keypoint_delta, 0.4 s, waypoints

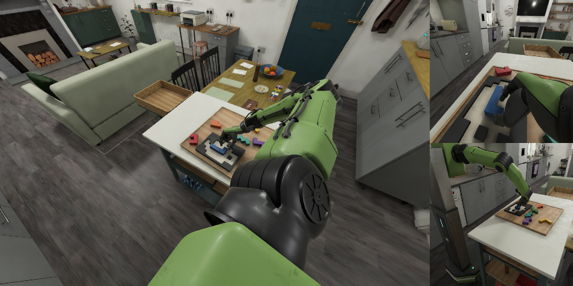R 58 625 474, -28 86 -42, -82 2 58, 20, tips 15 23 124, 15 71 126, 6 44 71, -10 40 66. Base. Head -53 52. Camera 688, 0 78 62, 100 0 0

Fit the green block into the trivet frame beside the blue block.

R500477499504499497497500502t500500500i500500500m500500504r500500501 B500500500
